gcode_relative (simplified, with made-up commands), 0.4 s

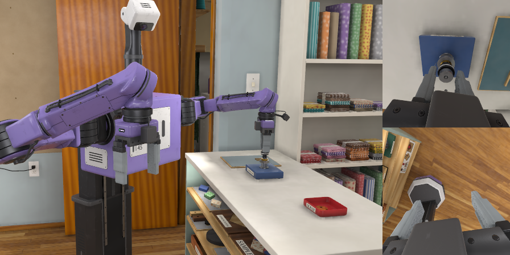R 415 -355 232, 0 0 -100, 0 -100 0, 94. L 276 549 117, 0 0 -100, -63 78 0, 39. Base. Camera 1087 -1041 506, -59 79 -17, 80 61 1

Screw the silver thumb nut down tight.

T2 G91 G1 X-5.9 Y-9.1 Z48.6 A0.0 B0.0 C12.3 S42.7
